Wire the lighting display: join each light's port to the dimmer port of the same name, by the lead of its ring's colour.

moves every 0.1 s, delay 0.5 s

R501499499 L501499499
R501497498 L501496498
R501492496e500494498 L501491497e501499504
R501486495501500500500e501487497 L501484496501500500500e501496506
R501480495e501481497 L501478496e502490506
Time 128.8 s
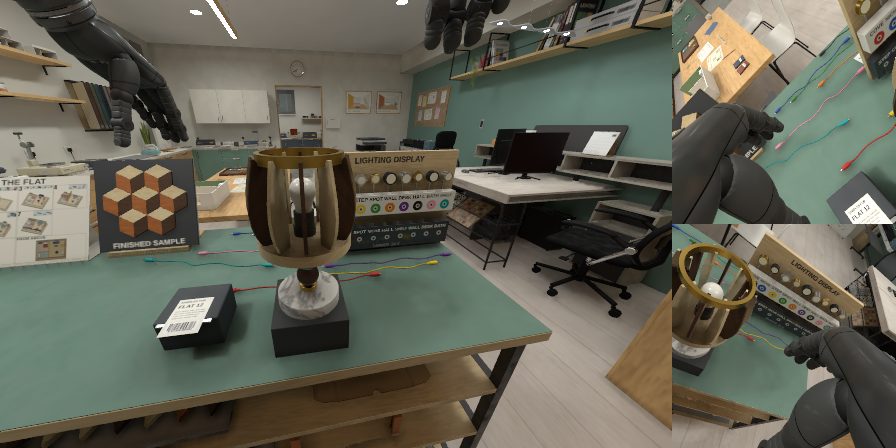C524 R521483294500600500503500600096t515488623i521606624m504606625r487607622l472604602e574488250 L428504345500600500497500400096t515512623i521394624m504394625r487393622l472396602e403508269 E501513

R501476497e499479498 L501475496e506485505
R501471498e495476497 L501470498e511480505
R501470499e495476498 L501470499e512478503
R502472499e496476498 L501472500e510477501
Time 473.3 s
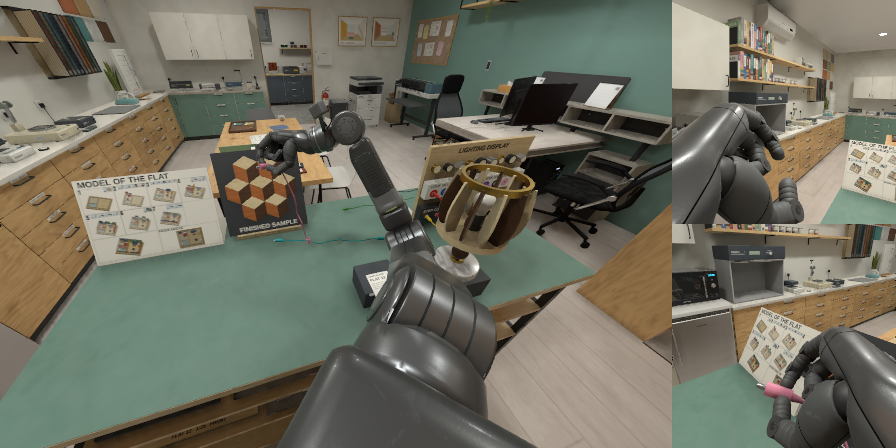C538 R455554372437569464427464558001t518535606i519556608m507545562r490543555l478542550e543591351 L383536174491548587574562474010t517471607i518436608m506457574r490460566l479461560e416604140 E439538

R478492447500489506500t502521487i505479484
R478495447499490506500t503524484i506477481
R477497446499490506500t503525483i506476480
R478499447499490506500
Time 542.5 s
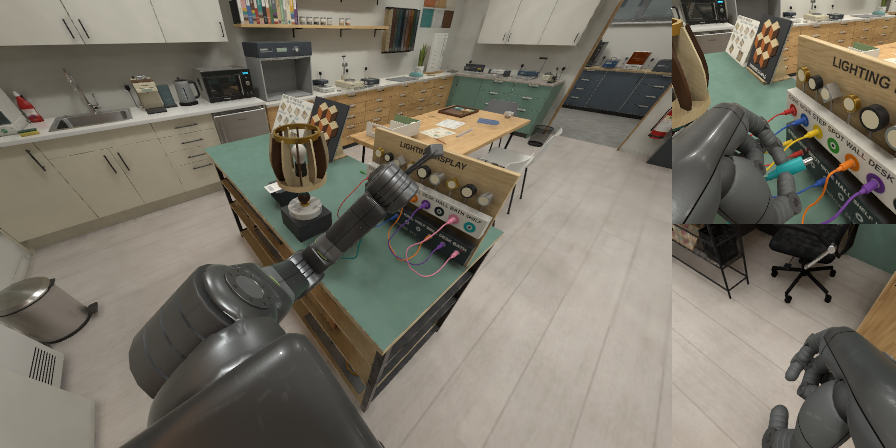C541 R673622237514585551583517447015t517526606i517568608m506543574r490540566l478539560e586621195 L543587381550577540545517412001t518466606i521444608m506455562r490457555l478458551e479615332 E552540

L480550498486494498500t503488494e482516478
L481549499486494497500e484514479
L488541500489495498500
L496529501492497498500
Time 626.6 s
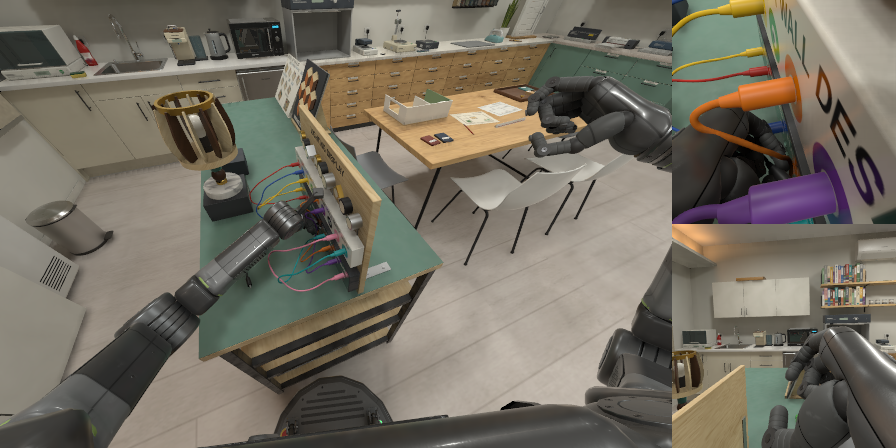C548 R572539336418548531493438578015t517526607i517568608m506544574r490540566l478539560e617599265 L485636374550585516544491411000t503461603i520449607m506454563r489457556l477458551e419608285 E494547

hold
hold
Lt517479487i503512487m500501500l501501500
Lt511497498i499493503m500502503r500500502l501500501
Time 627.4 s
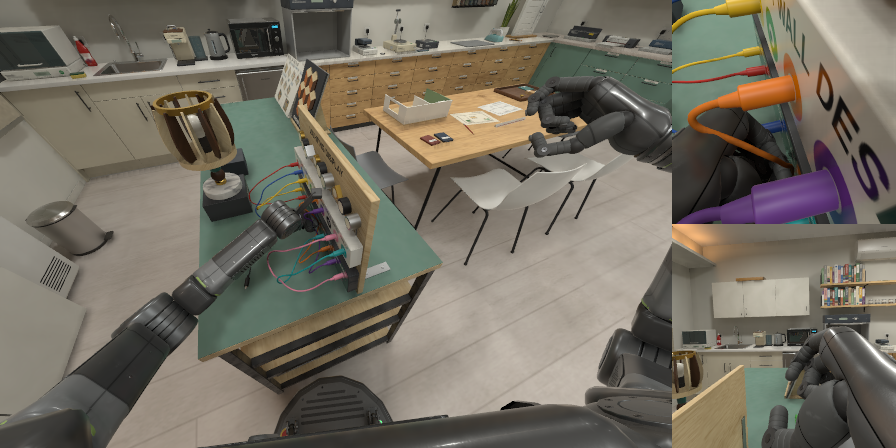C548 R572539336418548531493438578015t517526607i517568608m506544574r490540566l478539560e616599265 L484637373550585515542491410000t508447598i524468594m506454563r489457556l478458551e417608285 E494547

Lt508512502i498489503m500500502r500500502l500500502
Lt506507501i500499500m500500501
Lt503502500i500503500r500500502l500500502
Lt501501500i500504499
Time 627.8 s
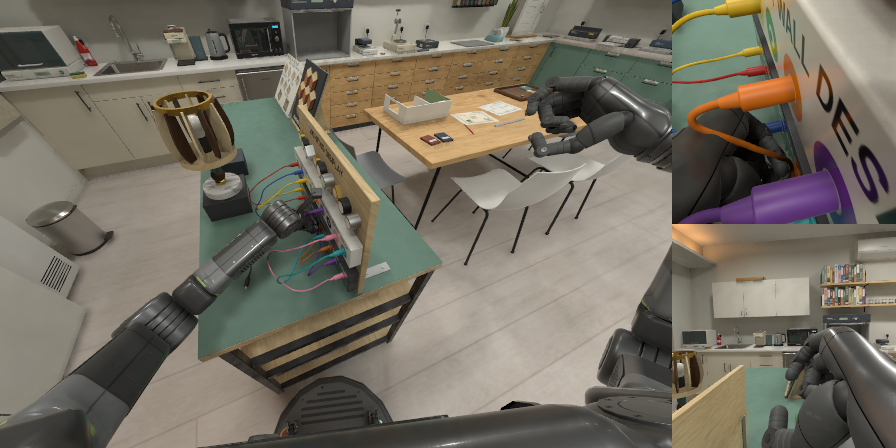C548 R572539336418548531493438578015t517526607i517568608m506544574r490540566l478539560e616599265 L484637373550585515542491410000t512465605i519442606m507457572r490459562l478460556e417608285 E494547

Lt500500499
Lt499499499i500501500r500501501l501500501
Lt499499500
Lt498498500
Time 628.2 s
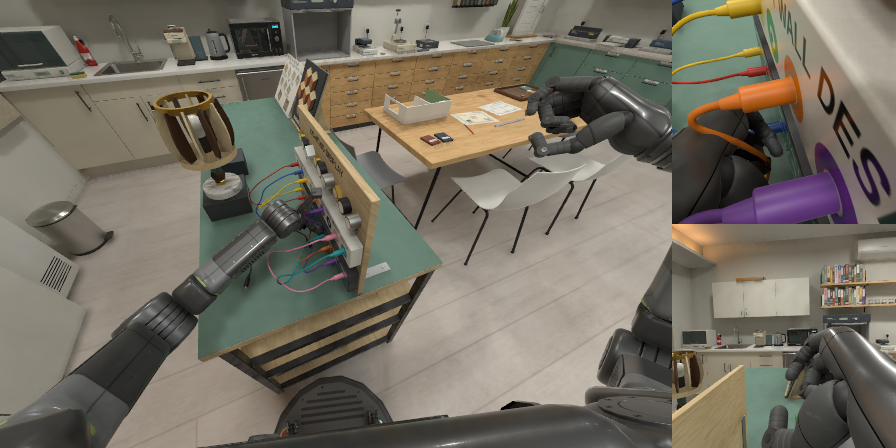C548 R572539336418548531493438578015t517526607i517568608m506544574r490540566l478539560e616599265 L484636373550585515542491410016t520475607i517433608m507457574r490459564l478460558e417608285 E494547

Lt498498501r500501501l500501501
hold
Lt498499500
L499499499
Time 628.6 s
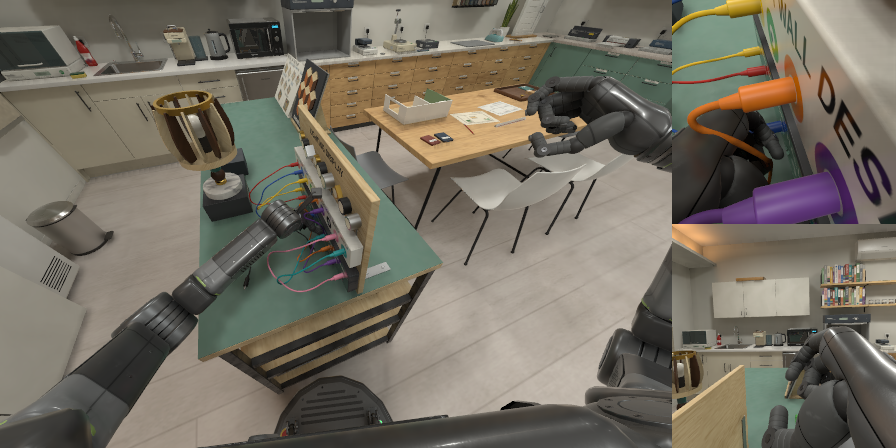C548 R572539336418548531493438578015t517526607i517568608m506544574r490540566l478539560e616599265 L484636373550585515542491410014t520474606i517435608m507457574r490459565l479460559e417608285 E494547

L498500499t499499500
L496501499500501500500
L495502499500502500500
L493502499500502500500
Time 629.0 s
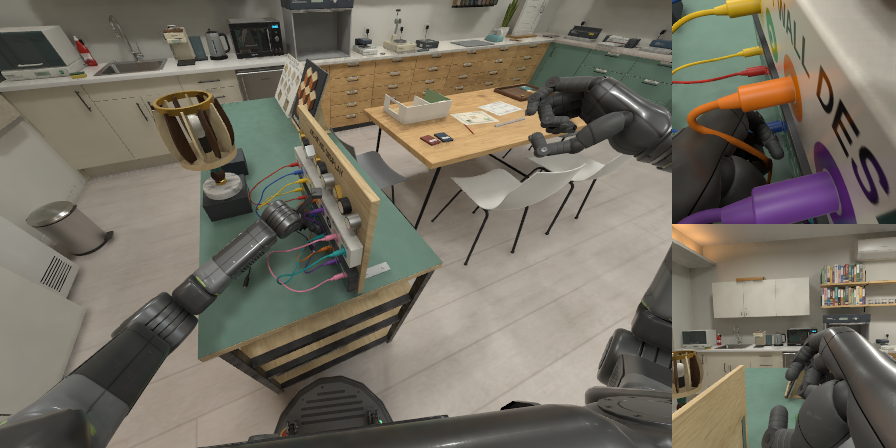C548 R572539336418548531493438578015t517526607i517568608m506544574r490540566l478539560e616599265 L484636373550585515542491410011t518472607i517435608m507457574r490460566l478461560e417608285 E494547

L493502499500502500500
L495502499
hold
hold
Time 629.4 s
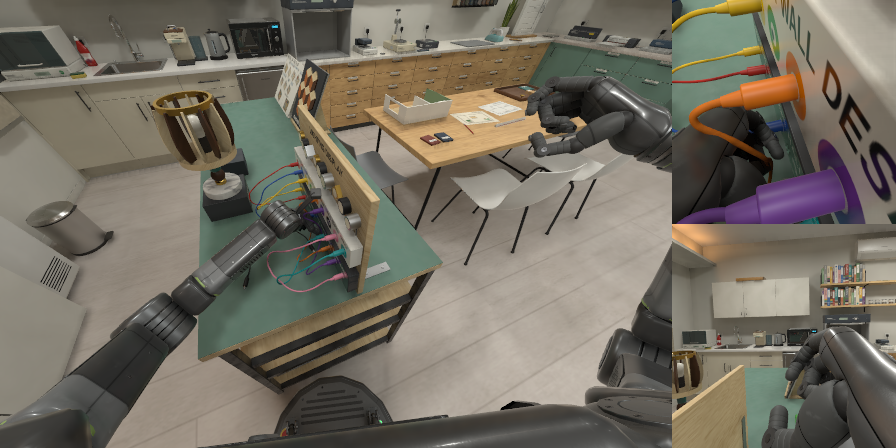C548 R572539336418548531493438578015t517526607i517568608m506544574r490540566l478539560e616599265 L483637373551585514541491409011t517471607i517435608m507457574r490460566l478461560e416608285 E494547

Lt500499500i500501500
Lt500496500i500505500
Lt500496500
Lt500496499i500505500
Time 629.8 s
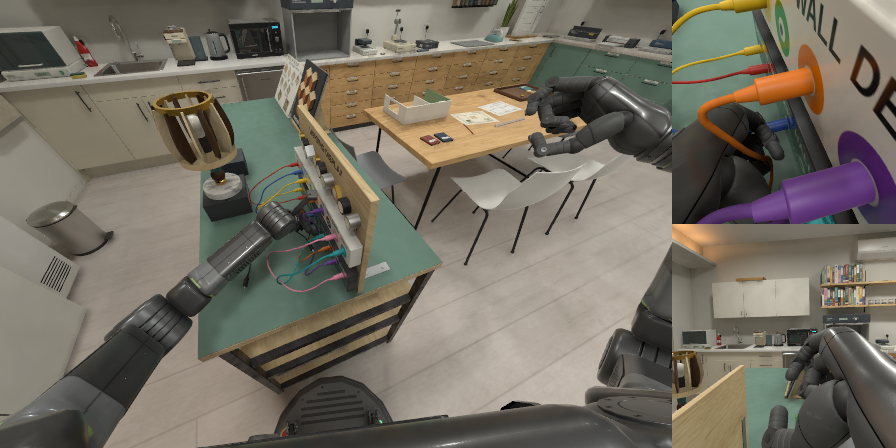C548 R572539336418548531493438578015t517526607i517568608m506544574r490540566l478539560e616599266 L482638373551585513539491409010t517471607i518436608m507457574r490460566l478461560e415608284 E494547

Lt500497500i500505500
Li500505500
Lt500498500i500505500
Lt500498500i500505500
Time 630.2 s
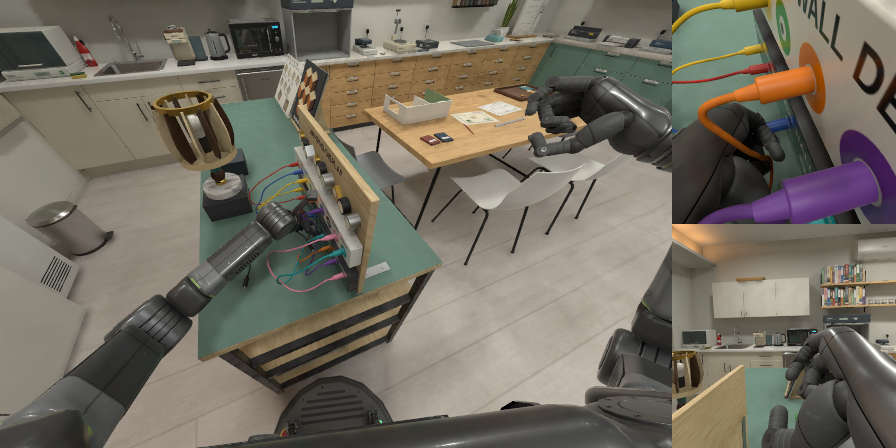C548 R572539336418548531493438578015t517526607i517568608m506544574r490540566l478539560e616599265 L481638373551585513540491409005t517468607i518439608m507457574r490460566l478461560e415608284 E494547

Lt501497500i501505500
Lt500497500i501505499
Lt500497500i501505499
Lt500496500
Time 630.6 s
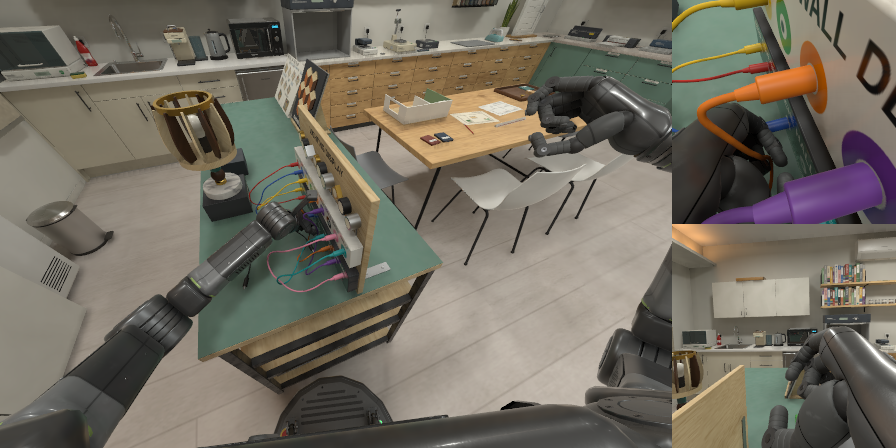C548 R572539336418548531493438578015t517526607i517568608m506544574r490540566l478539560e616599265 L481638373551585513540490409000t517465607i519445608m507457574r490460566l478461560e415608284 E494547

Lt500495500i500503499
Lt500495499
Lt500494499
Lt501494499
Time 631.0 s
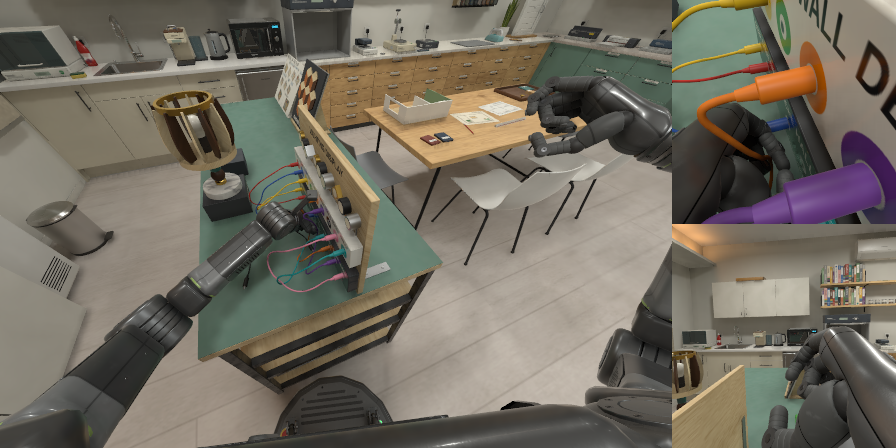C548 R572539336418548531493438578015t517526607i517568608m506544574r490540566l478539560e616599265 L481638373551585513540490409000t517462607i520450608m507457574r490460566l478461560e415608284 E494547

Lt501494499
Lt501493498
Lt502492495i502507495r500499499l501499499
Lt503484489i504515489m500500497r500500497l501499498
Lt505477481i505522481l501500497
Lt505474478i503523478m500500497r500500497l501500497
Li505524478m500500497r500500497
Lt507475479m500500497r500500497l501500498
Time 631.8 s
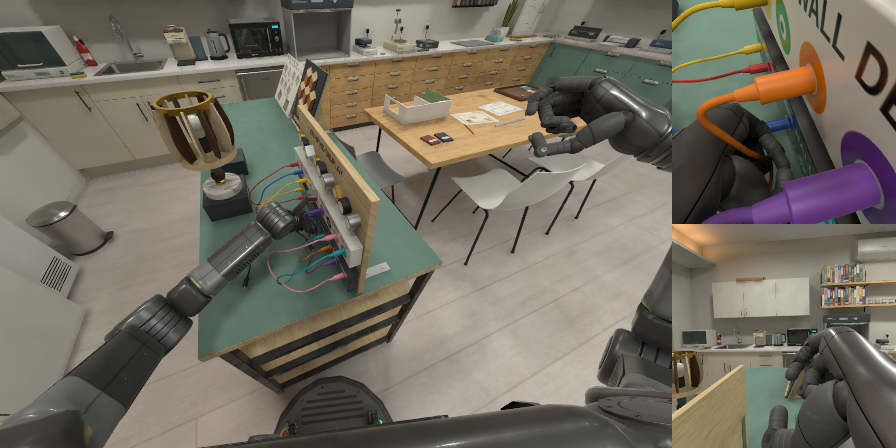C548 R572539336418548531493438578015t517526607i517568608m506544574r490540566l478539560e616599265 L482638373551585513540490409000t517459609i519449609m507457574r490460566l478461560e415608284 E494547

Lm500500497r500500497l500500498
Lm500500497r500500497l500500498
Lm500500497r500499497l500500498
Lm500500497r500499497l500499498
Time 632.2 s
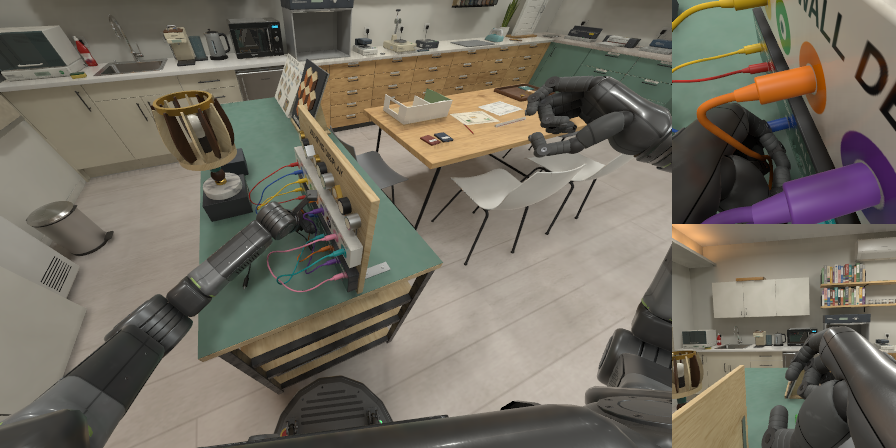C548 R572539336418548531493438578015t517526607i517568608m506544574r490540566l478539560e616599265 L482638373551585513540490409000t515457607i519449608m507456571r490460563l479461557e415608284 E494547

Lm500500497l500499498
Lm500499498r500499498
Lm500499498l500499499
Lm500499499r500499499l500499499
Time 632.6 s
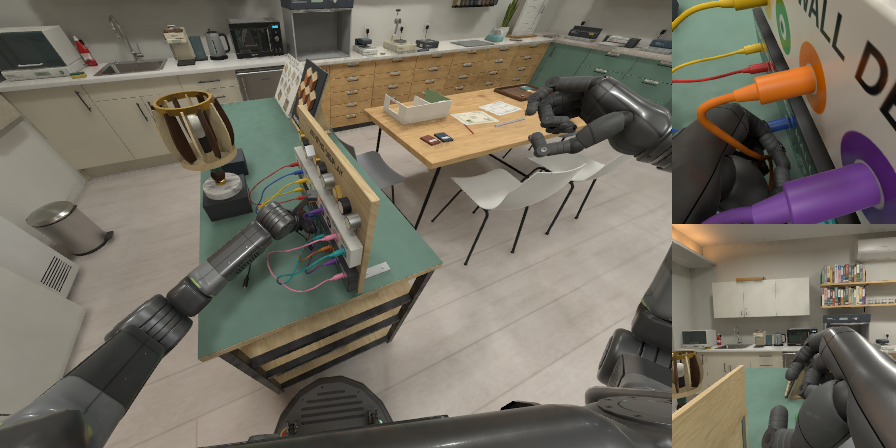C548 R572539336418548531493438578015t517526607i517568608m506544574r490540566l478539560e616599265 L482638373551585513540490409000t515457607i519449608m507456566r490460559l479461554e415608284 E494547

Lr500499499l500499499
Lr500498499
hold
hold
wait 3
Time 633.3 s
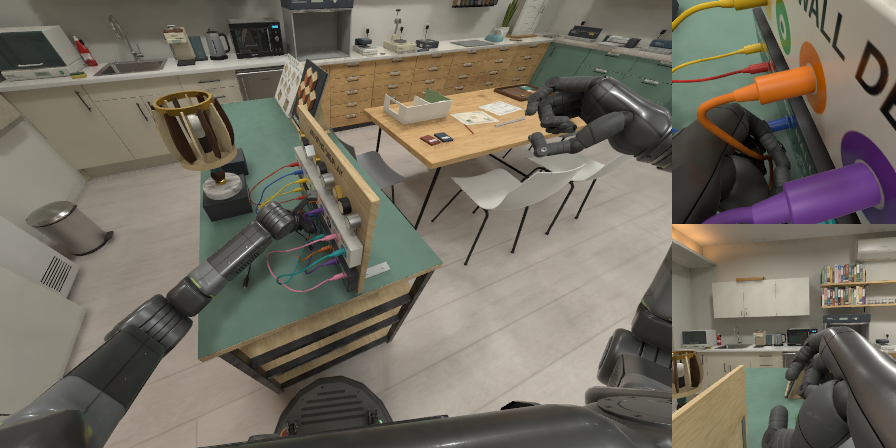C548 R572539336418548531493438578015t517526607i517568608m506544574r490540566l478539560e616599265 L481638373551585513540490409000t515457607i519449608m507455563r490457556l478459551e415608284 E494547

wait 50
Lt506480484i505519483m500500501r500500501l500500501
Lt503495494i501503493m500501505r500501502l501501503
Lt502512499i498487499m500501509r500502505l501502507
Lt502517501i498483499m499501509r500502508l500502505
Li498485502r500502507l500501503
Lm500500503l500500502
Lt500504499i499494501m500500502
Li499495501r500500501
L499500500i499494501l500500502
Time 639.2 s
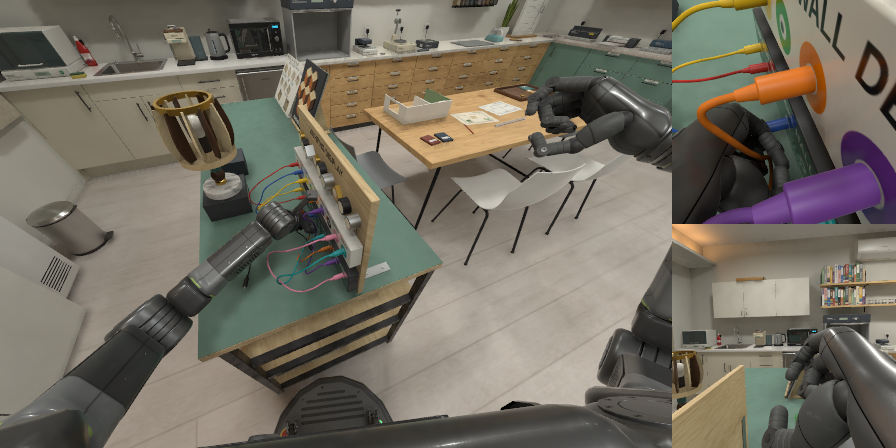C548 R572539336418548531493438578015t517526607i517568608m506544574r490540566l478539560e616599265 L482638373551585513540490409000t517461605i519444606m507456569r490458559l479460555e415608284 E494547

L498500500t500504501
L495492499500503500500t499504501i499494501e493493503
L491482497500508501500t499505501l501500500
L479471493500513501500t499503501i499496501
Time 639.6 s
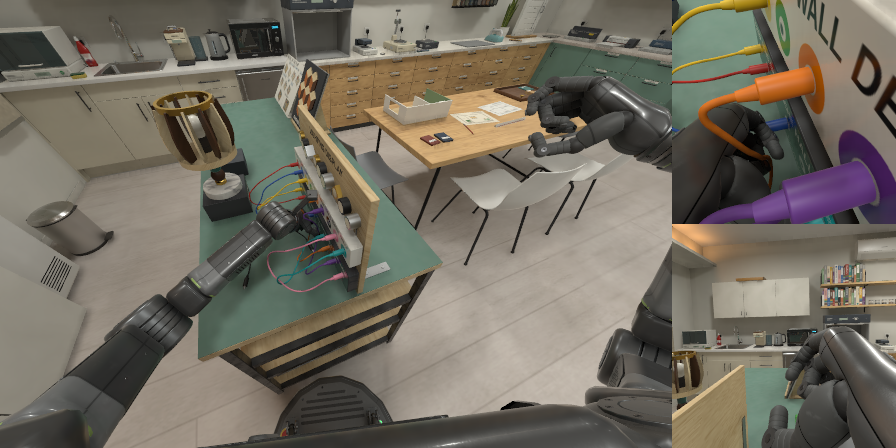C548 R572539336418548531493438578015t517526607i517568608m506544574r490540566l478539560e616599265 L482638373551585513539491409011t517472606i518435607m506457574r490460565l478461558e415608284 E494547

L466467487500517500500t500499500i500502500
L454469483501520500500
L450475480501521500500
L454470482501521500500i500502500
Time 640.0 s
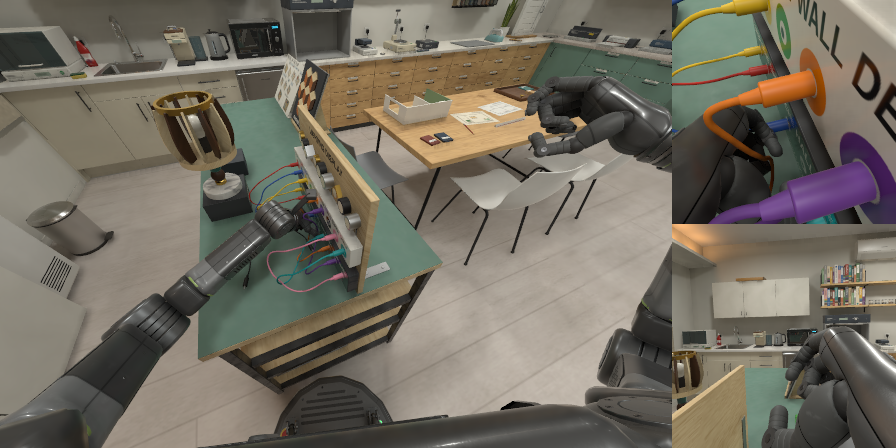C548 R572539336418548531493438578015t517526607i517568608m506544574r490540566l478539560e616599265 L480635372551585511536491407018t517476606i517429608m506457574r490460566l478461560e412606285 E494547

L465458486501520500500
L478447492501521500500
L489443496500521500500
L493440497500521500500
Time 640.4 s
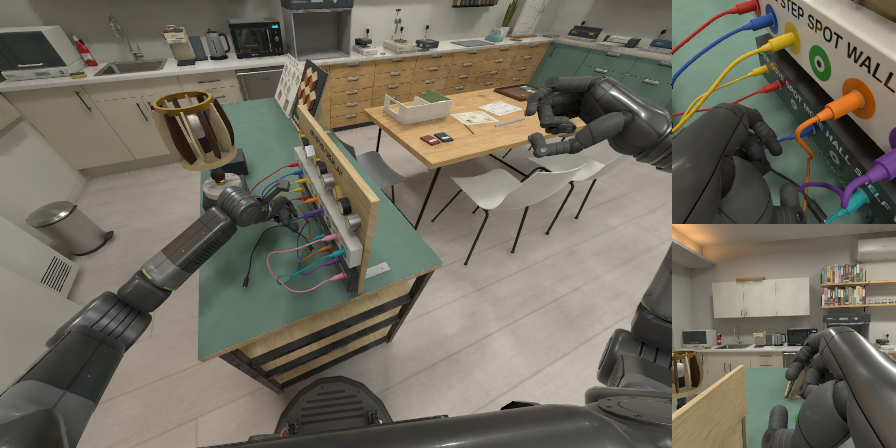C548 R572539336418548531493438578015t517526607i517568608m506544574r490540566l478539560e616600265 L465624366551586499512492401016t517475606i517431608m506457574r490460566l479461559e396598280 E494547

L494440494501521500500
L487446486501520499500
L478454477501520499500
L468467468501520499500
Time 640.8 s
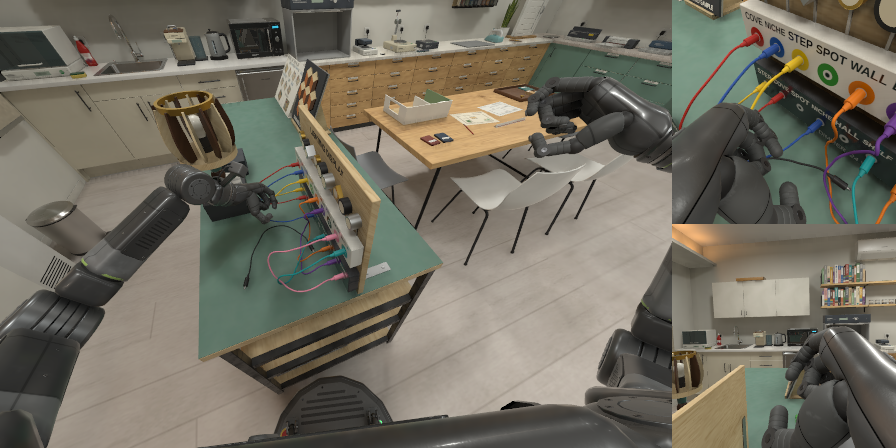C548 R572539336418548531493438578015t517526607i517568608m506544574r490540566l478539560e617600265 L455606362549586486484493401015t517474606i517432608m506457574r490460566l479461559e389588280 E494547

L461480462501521500500e480489483
L459496459500521500500e478495477
L459506459500521500500
L463521463500520499500
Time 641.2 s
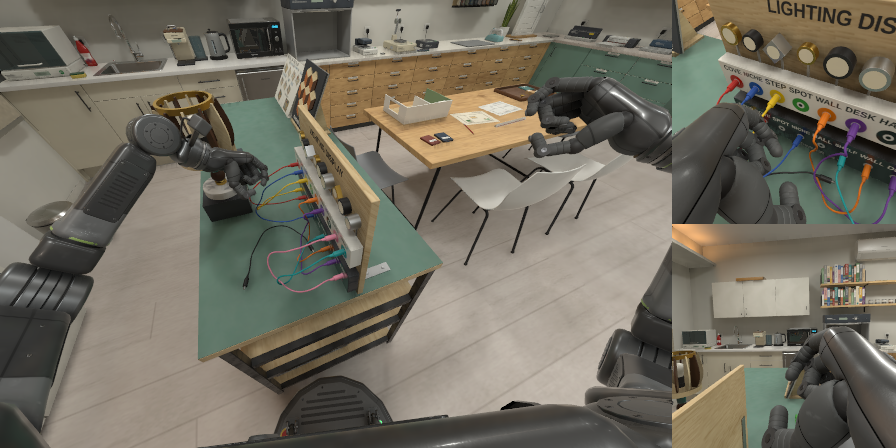C548 R572539336418548531493438578015t517526607i517568608m506544574r490540566l478539560e616600265 L450585357544586475458495409015t517474606i517432608m506457574r490460566l479461559e388578285 E494547

L469534469500520499500
L479548478500521500500
L489556488500521500500
L497559496500521500500
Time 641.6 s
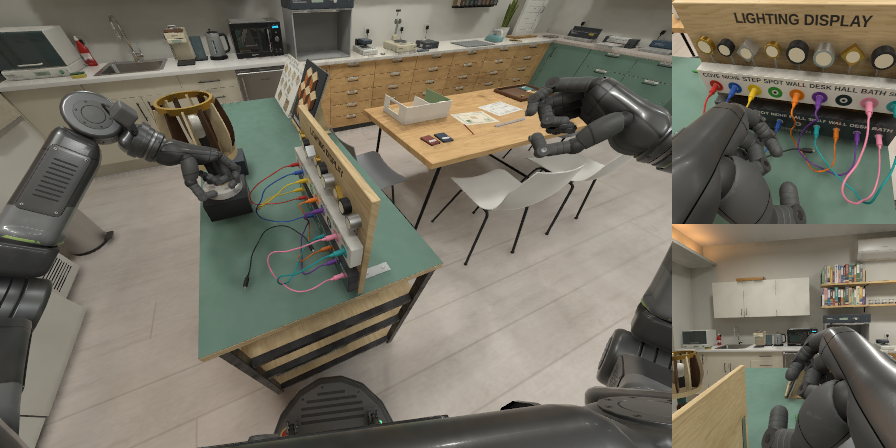C548 R572539336418548531493438578015t517526607i517568608m506544574r490540566l478539560e617599265 L435581342536587465434496425015t517474606i517432608m506457574r490460566l479461559e380575277 E494547

L500561499500521499500
L502560500501521499500
L503559499501520499500
L505560499501520500500
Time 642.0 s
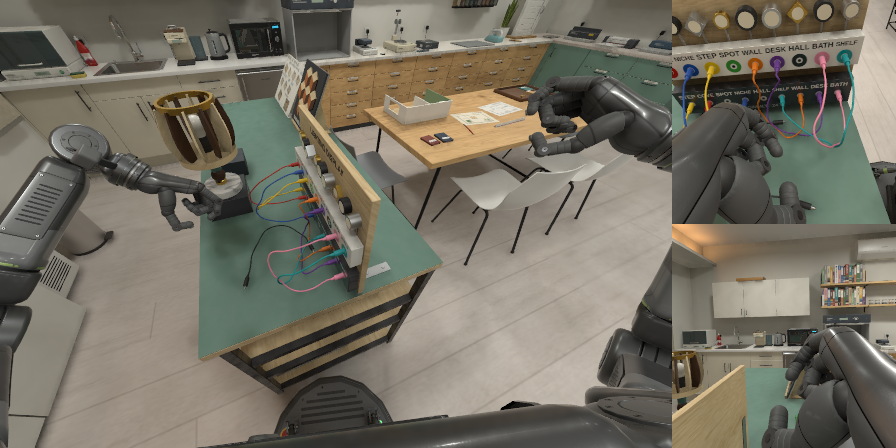C548 R572539336418548531493438578015t517526607i517568608m506544574r490540566l478539560e617599266 L426597333526587457416497445015t517474606i517432608m506457574r490460566l479461559e378581271 E494547

L508558498501520500500
L510549498501518500500
L510535498501514500500
L507520499501508500500
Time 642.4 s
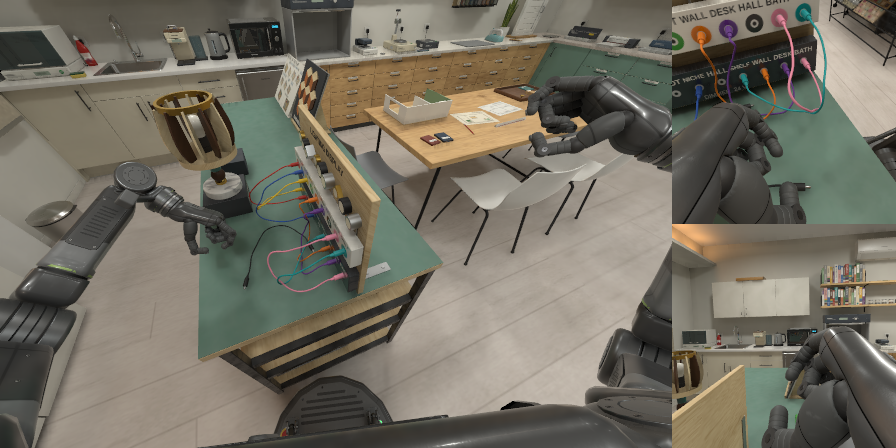C548 R572539336418548531493438578015t517526607i517568608m506544574r490540566l478539560e617599265 L425621332514586451404499470015t517474606i517432608m506457574r490460566l479461559e386589276 E494547

hold
hold
hold
L503505499
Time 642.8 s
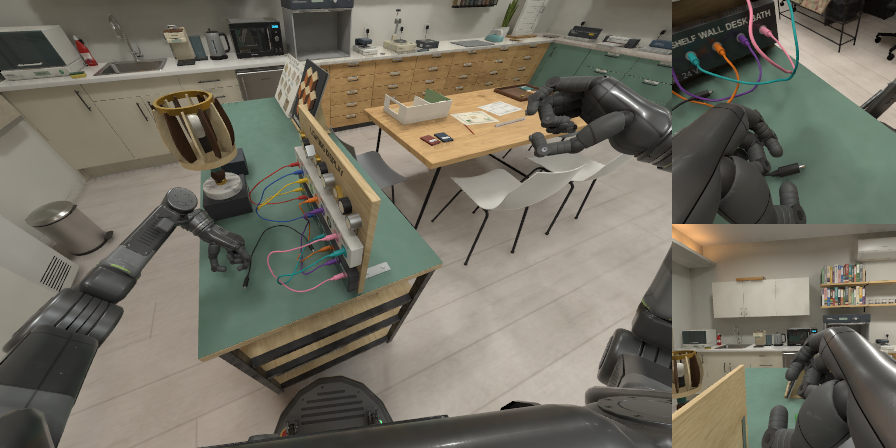C548 R572539336418548531493438578015t517526607i517568608m506544574r490540566l478539560e617599265 L428640331503586450400500494015t517474606i517432608m506457574r490460566l479461559e395594282 E494547

L508511500
L511518500e508504503
L510520500
L506517499
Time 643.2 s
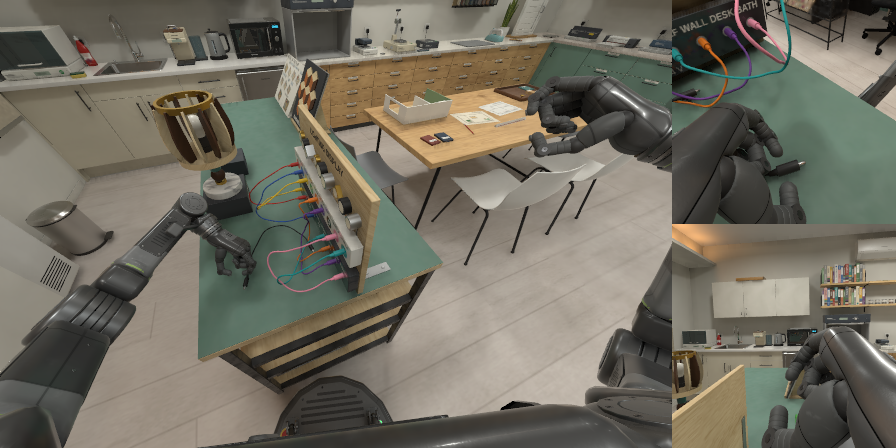C548 R572539336418548531493438578015t517526607i517568608m506544574r490540566l478539560e617599265 L429643332501587450400500497015t517474606i517432608m506457574r490460566l479461559e397595283 E494547

L503513499
hold
hold
hold
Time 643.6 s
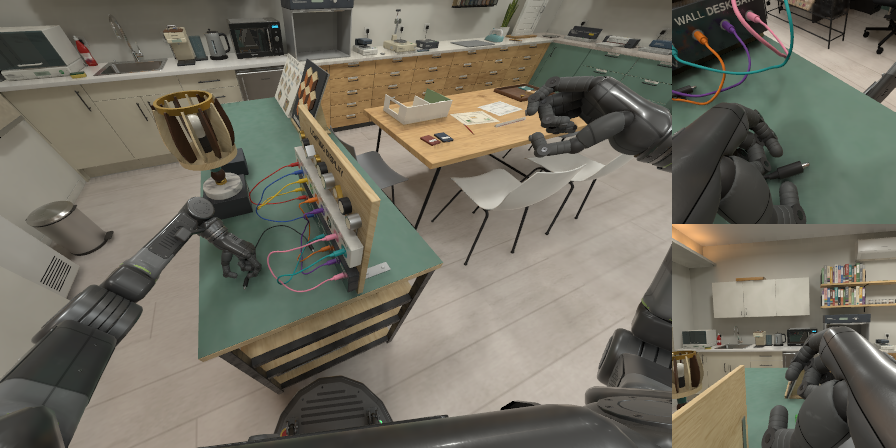C548 R572539336418548531493438578015t517526607i517568608m506544574r490540566l478539560e616600265 L433649332501587450400499497015t517474606i517432608m506457574r490460566l479461559e399597284 E494547

hold
Lt501496500i501505500
hold
L499500499
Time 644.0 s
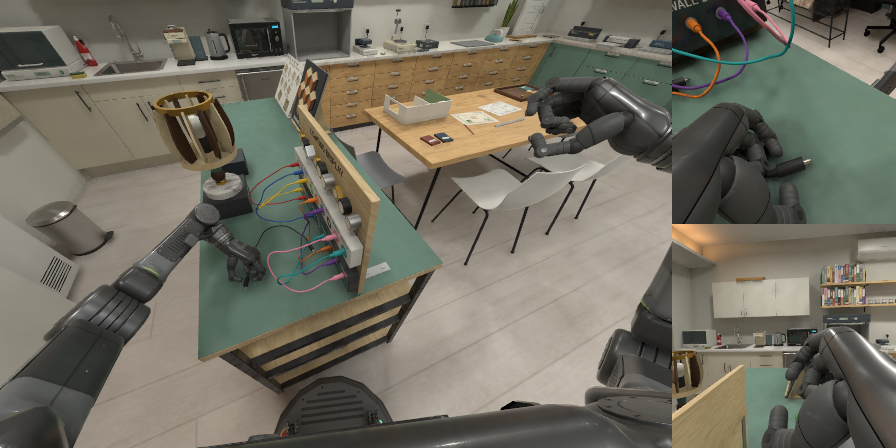C548 R572539336418548531493438578015t517526607i517568608m506544574r490540566l478539560e616600265 L434652332501587450400500497015t517475606i517432608m506457574r490460566l479461559e401598284 E494547

Lt500497500i500505500
Li500505500
Li500505500
Lt500497500i501505500
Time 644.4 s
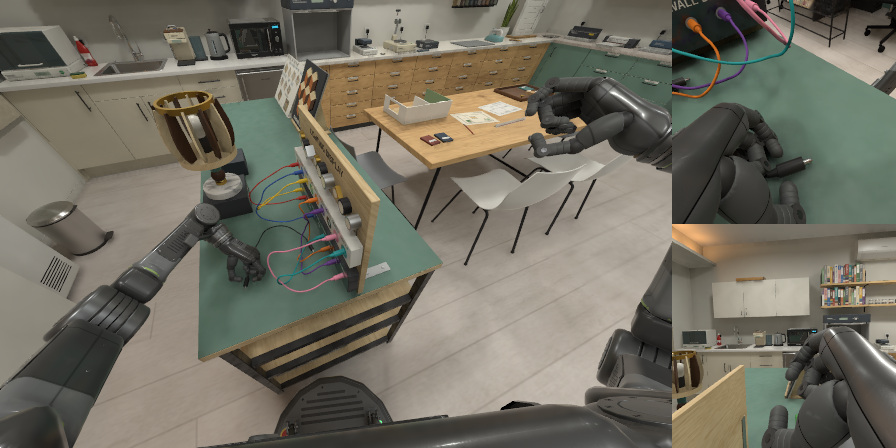C548 R572539336418548531493438578015t517526607i517568608m506544574r490540566l478539560e616600265 L434652332501587450400500497011t518472606i518435608m506457574r490460566l479461559e401598284 E494547

Lt500497500i501505500
Lt500496500i501505500
Lt500496498i500505498
Lt501485492i502514491m500500497r500500498l500500498
